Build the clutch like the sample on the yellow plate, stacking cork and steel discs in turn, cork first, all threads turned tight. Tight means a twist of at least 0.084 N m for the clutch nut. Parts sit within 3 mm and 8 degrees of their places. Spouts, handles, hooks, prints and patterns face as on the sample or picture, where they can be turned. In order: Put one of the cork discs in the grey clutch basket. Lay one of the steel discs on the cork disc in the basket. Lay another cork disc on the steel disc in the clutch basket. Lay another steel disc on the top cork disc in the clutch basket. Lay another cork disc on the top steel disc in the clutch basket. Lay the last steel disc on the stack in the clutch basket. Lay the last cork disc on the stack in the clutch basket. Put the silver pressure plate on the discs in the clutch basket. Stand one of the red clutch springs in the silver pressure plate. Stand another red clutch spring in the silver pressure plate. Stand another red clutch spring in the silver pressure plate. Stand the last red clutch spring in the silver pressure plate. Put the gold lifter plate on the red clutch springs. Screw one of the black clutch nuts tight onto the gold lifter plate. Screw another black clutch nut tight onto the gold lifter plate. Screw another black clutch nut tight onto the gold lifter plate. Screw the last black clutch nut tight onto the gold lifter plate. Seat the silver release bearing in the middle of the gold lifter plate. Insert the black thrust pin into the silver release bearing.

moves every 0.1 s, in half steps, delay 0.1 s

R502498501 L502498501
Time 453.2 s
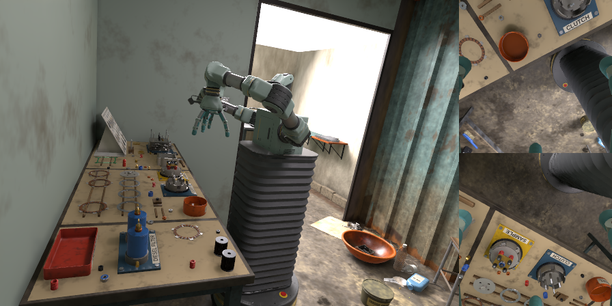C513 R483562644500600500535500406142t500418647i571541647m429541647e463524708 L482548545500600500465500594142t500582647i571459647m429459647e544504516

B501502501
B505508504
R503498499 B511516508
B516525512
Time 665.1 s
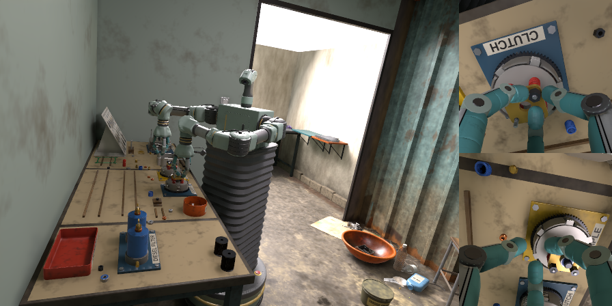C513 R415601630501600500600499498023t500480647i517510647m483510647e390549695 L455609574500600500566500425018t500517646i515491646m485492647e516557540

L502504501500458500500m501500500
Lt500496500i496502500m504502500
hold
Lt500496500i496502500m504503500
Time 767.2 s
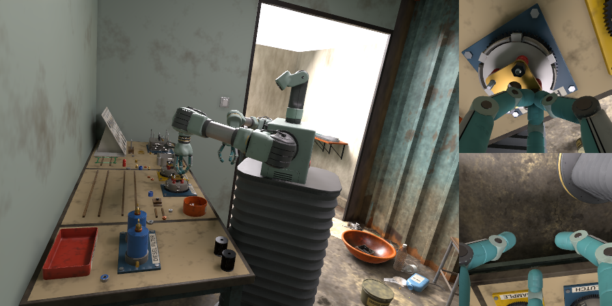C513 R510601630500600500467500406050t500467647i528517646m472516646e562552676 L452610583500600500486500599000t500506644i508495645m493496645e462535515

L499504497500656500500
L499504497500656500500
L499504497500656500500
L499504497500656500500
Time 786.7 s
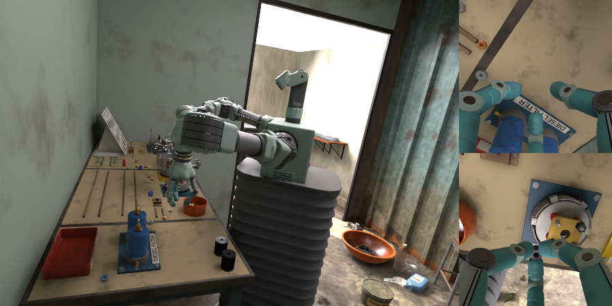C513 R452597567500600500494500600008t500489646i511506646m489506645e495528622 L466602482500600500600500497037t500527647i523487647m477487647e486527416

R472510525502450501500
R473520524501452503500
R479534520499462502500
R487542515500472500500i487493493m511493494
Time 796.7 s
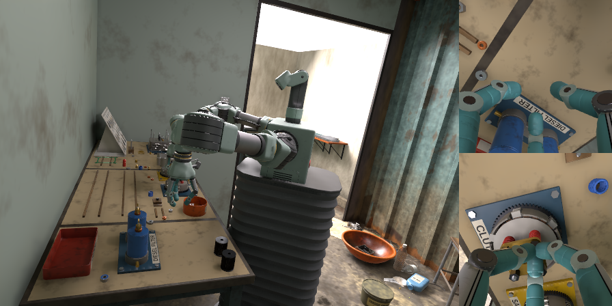C513 R446609572499600500414499551000t500492644i507504645m493504645e494534621 L466602482500600500600500497037t500527647i523487647m477487647e486527416

R505504499498646499500t500508496i486492491m514492491
R505504499500652500500t500509495i485492490m515492490
R505504499500654500500i484491489m516491489
R505504499500656500500t500510494i483491488m517491488e498534503
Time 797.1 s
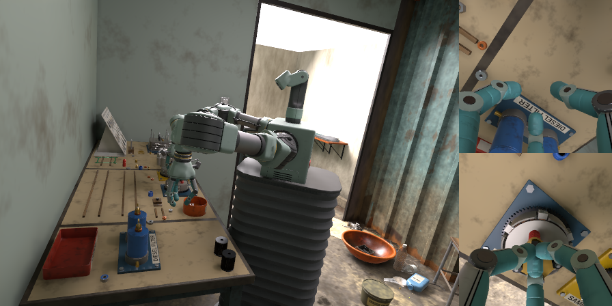C513 R446609572500600500473500596000t500493644i507504645m493504645e494536622 L466602482500600500600500497037t500527647i523487647m477487647e486527416

R503504499498656499500t500511493i482490487m518490487
R503504499498656499500t500512493i481489486m519489486
R503504499498656499500i480489485m520489485
R503504499500654500500t500513492m521488484
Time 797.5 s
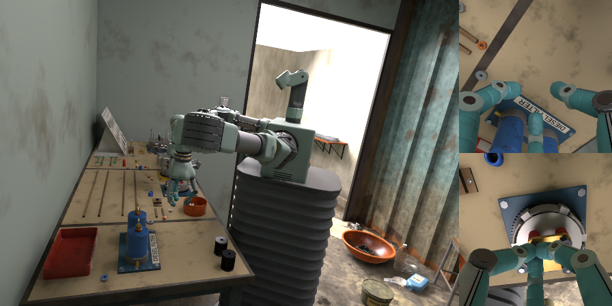C513 R446609572500600500552500585000t500493644i507504645m493503645e494540623 L466602482500600500600500497037t500527647i523487647m477487647e486527416

R503504499500654500500t500514491i479488483m522488483
R503504499500654500500t500515491i478487483
R502504501499656502500i477487482m523487482
R502504501499656502500
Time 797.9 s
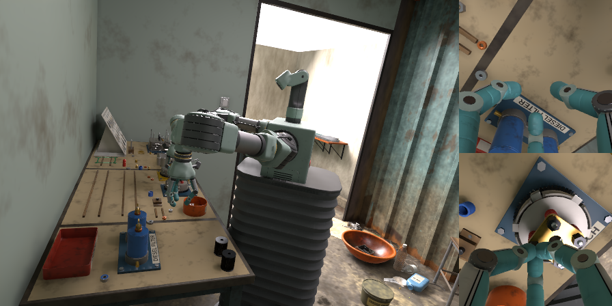C513 R446609572500600500595500530000t500493644i507504645m493503645e494543623 L466602481500600500600500497037t500527647i523487647m477487647e486527416

R502504501500656500500
R502504501500656500500e501542498
R502504501500656500500
R501504503500656500500
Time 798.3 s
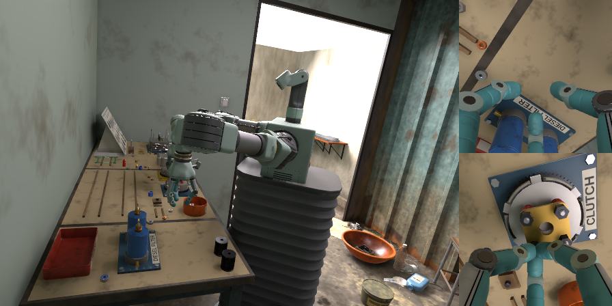C513 R446609571500600500582500442000t500493644i507504645m493503645e494549623 L466602481500600500600500497037t500527647i523487647m477487647e486526416

R501504503500654500500
R502504504500654500500
R502504504500656500500
R502504504500656500500
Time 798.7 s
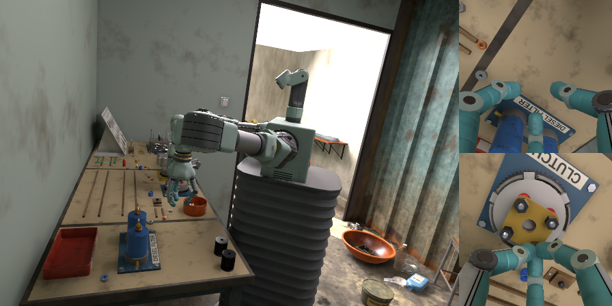C513 R446609571500600500514500401000t500493644i507504645m493503645e494554623 L466602481500600500600500497037t500527647i523487647m477487647e486526416

R502504504500652500500
R505504503500632500500
R505504503500606500500
R505502503500568500500t500509494i484491488m516491488
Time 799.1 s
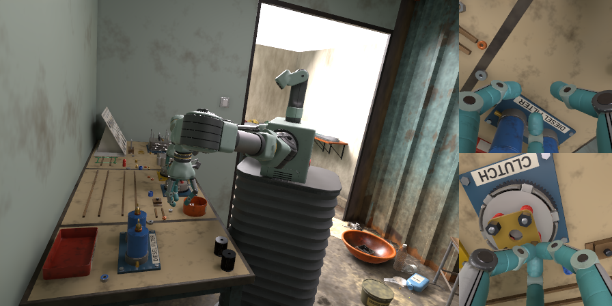C513 R446609571499600500441500419000t500493644i507504645m493503645e494559622 L466602482500600500600500497037t500527647i523487647m477487647e486526416

R505500503t500499500i497499497m503499497
R505498503498508499500t500491502i506504501m493504501
R505496503498488499500t500490503i508505502m492505502
R505494503500456500500t500488503m492505502
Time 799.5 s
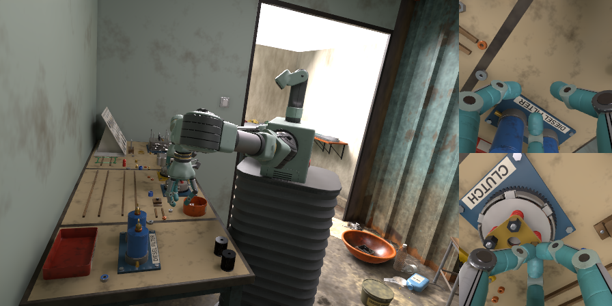C513 R446610572500600500426500433006t500489645i509505645m491505645e495560622 L466602482500600500600500497037t500527647i523487647m477487647e486526416

R503494502500426500500t500496501i504502501
R502494501502394501500m499501500e497480501
R502496501500374500500
R502498501500362500500t500501500
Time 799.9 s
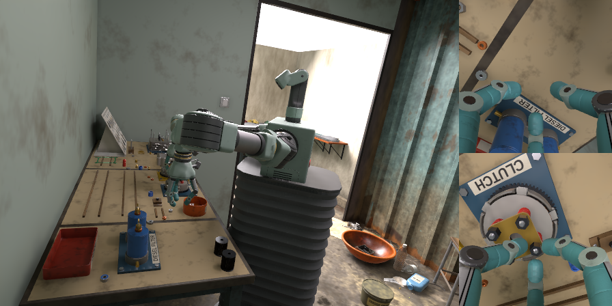C513 R446609572500600500457500410019t500482647i515508647m485509647e494557623 L466602482500600500600500497037t500527647i523487647m477487647e486527416

R502496501500356500500
R503498502500354500500
R504496500500354500500
R504498500500354500500
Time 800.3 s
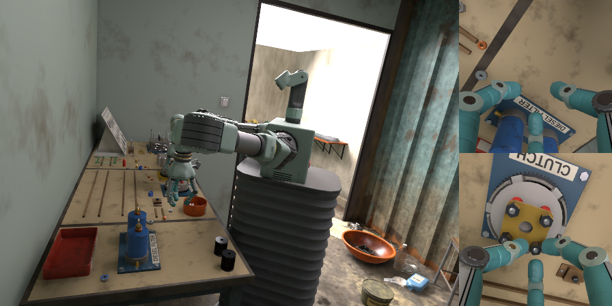C513 R446609572500600500532500405018t500483647i515508647m485509646e494551623 L466602482500600500600500497037t500527647i523487647m477487647e486527416

R503496502500354500500
R503498502500354500500
R502498501500354500500
R502498501499354502500
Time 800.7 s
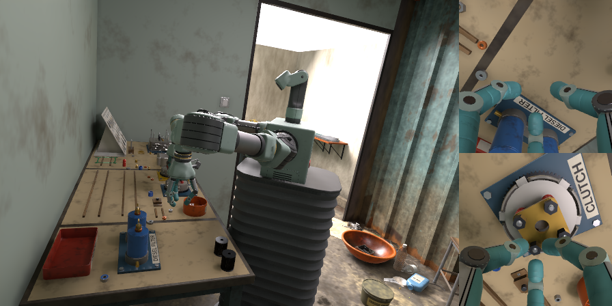C513 R446609572500600500589500455018t500483647i515508647m485509646e494546623 L466602482500600500600500497037t500527647i523487647m477487647e486527416

R502498501499354502500
R503496502500354500500
R503496502500354500500
R503496502500354500500e496482491
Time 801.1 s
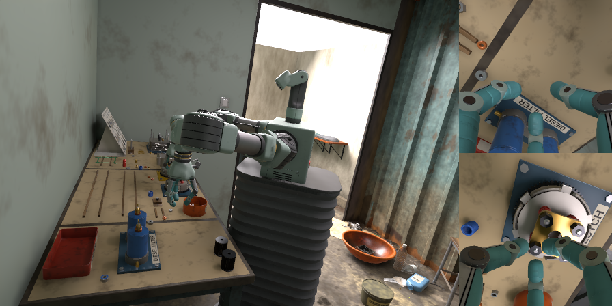C513 R446609572500600500598500522018t500483647i515508647m485509646e494543623 L466602482500600500600500497037t500527647i523487647m477487647e486527416

R503498502500354500500
R503498502500354500500
R502496501500354500500
R504496500500354500500
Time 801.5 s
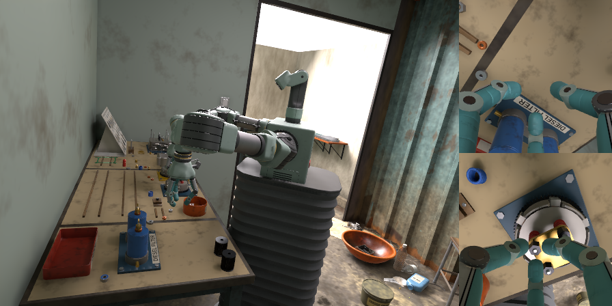C513 R446609572500600500546500589018t500483647i515508647m485509646e494538622 L466602482500600500600500497037t500527647i523487647m477487647e486527416

R502498501500354500500
R503498502500354500500
R503498502500354500500
R503498502500354500500
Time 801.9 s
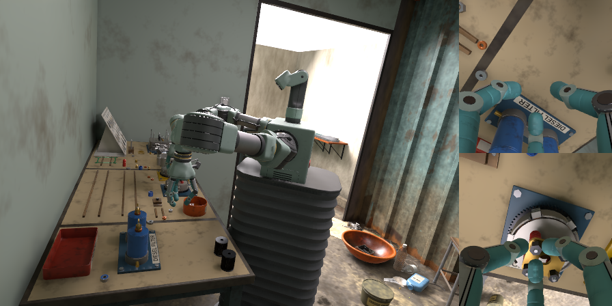C513 R446609572500600500470500595018t500483647i515508647m485509646e494535621 L466602482500600500600500497037t500527647i523487647m477487647e486527416

R503496502500358500500
R503500502500380500500
R502502501500408500500
R502504501500442500500
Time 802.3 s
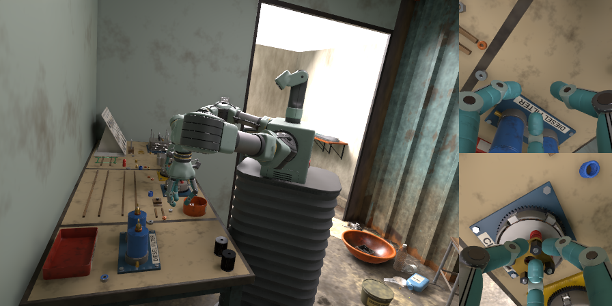C513 R446609572500600500418500557018t500483647i515508647m485509646e494533621 L466602482500600500600500497037t500527647i523487647m477487647e486527416

R503502499500466500500t500504500i496498500m503498500
Rt500505500m504497500
Rt500505500i496498500
R503498502t500505500i496497500m504497500
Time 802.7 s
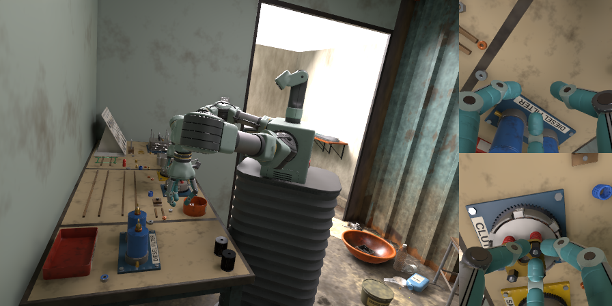C513 R446610571500600500406500533011t500487647i512507647m488507647e494533620 L466602482500600500600500497037t500527647i523487647m477487647e486527416

Rt500501500i498499500m501500500
Rt500507496i490494494m510494494
Rt500515491i481489486m520489486
Rt500521487i474485480m526485480
Rt500513492i482490487m518490487
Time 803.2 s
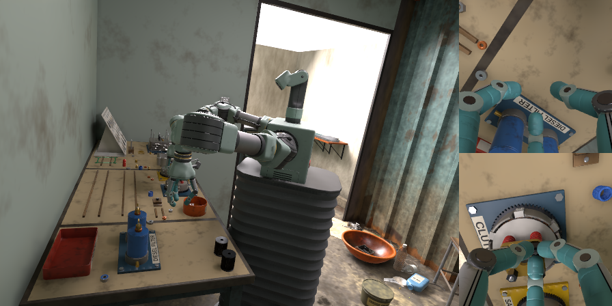C513 R446610572500600500406500533000t500493644i507504645m492504644e494532620 L466602482500600500600500497037t500527647i523487647m477487647e486527416

R504502500498502499500t500513492i481489486m519489486
R504502500498512499500i480489485m520489485
R504502500498528499500t500514491i479488484m521488484
R504502500500566500500e497520501
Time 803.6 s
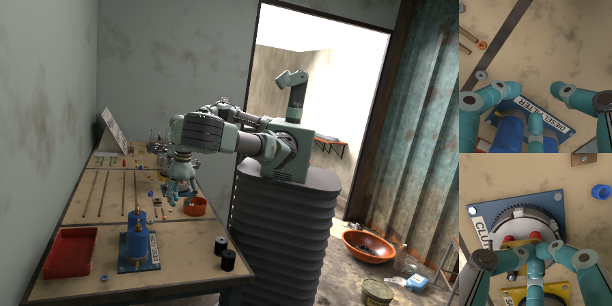C513 R446610572500600500407500538000t500493644i507504645m492504644e494533621 L466602482500600500600500497037t500527647i523487647m477487647e486527416

R504502500500604500500
R504502500500634500500
R504502500500648500500
R504502500500652500500
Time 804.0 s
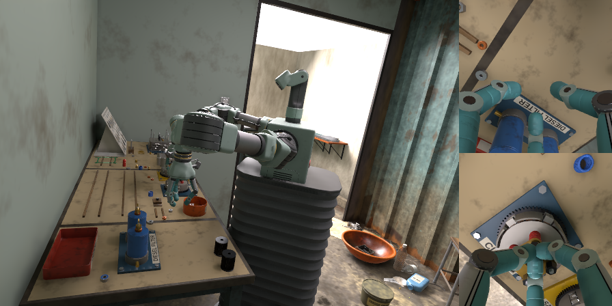C513 R446610572500600500437500577000t500493644i507504645m492504644e494535621 L466602482500600500600500497037t500527647i523487647m477487647e486527416

R504502500500654500500
R504502500499656502500
R504502500499656502500
R504502500497656501500
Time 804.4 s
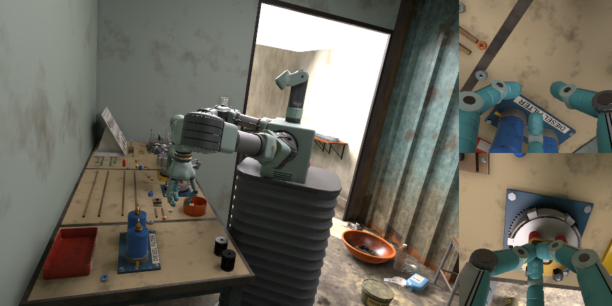C513 R446610572500600500523500597000t500493644i507504645m492504644e494538622 L466602482500600500600500497037t500527647i523487647m477487647e486527416

R504502500498654499500
R503502499498654499500e499534502
R503502499500656500500
R503502499500656500500
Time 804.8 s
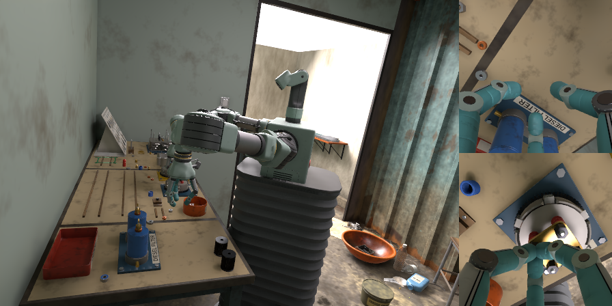C513 R446610572500600500581500558000t500493644i507504645m493504644e494540623 L466602482500600500600500497037t500527647i523487647m477487647e486527416

R503502499500656500500
R502502501500656500500
R502502501500656500500
R502502501500656500500e501544498
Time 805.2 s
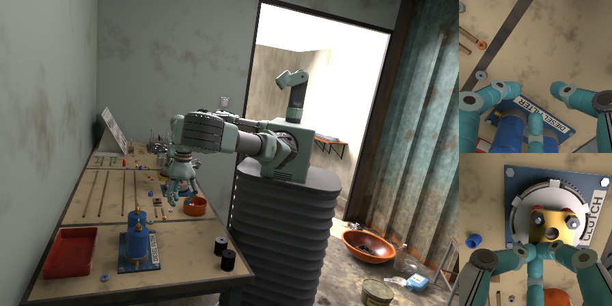C513 R446610572500600500595500470000t500493644i507504645m493504644e494546623 L466602482500600500600500497037t500527647i523487647m477487647e486527416

R502502501499656502500
R502502501499656502500
R503502502499656502500
R503502502500654500500
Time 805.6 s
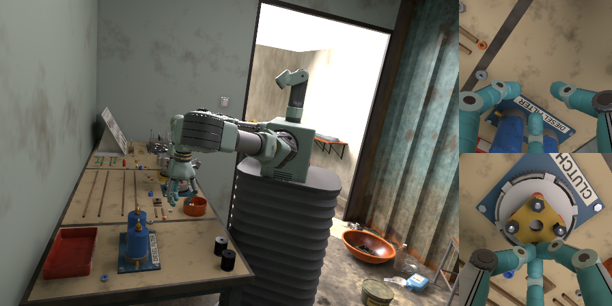C513 R446610571500600500543500410000t500493644i507504645m492504644e494552623 L466602482500600500600500497037t500527647i523487647m477487647e486526416

R503502502498654499500
R503502502498656499500
R503502502500652500500
R503502502500632500500
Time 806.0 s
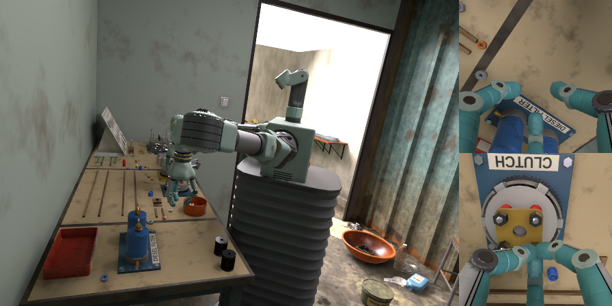C513 R446610571500600500464500407000t500493644i507504645m492504644e494557623 L466602481500600500600500497037t500527647i523487647m477487647e486526416

R503502502500606500500
R503500502500568500500t500509494i485492489m515492489
Rt500498500i497499498m503499498
R503496502500508500500t500491503i506504502m494504502
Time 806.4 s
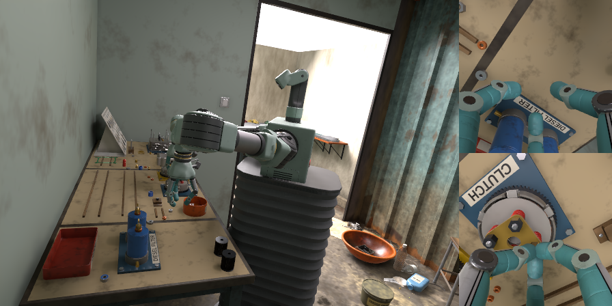C513 R446610571500600500426500432000t500493644i507504644m492504644e495560622 L466602482500600500600500497037t500527647i523487647m477487647e486526416

R505494503500488500500t500489503i508505502m492505502
R503494502500456500500t500488504i509506503m491506503
R503494502500424500500t500495501i504503501m496503501
R502496501500394500500t500499500m499501500
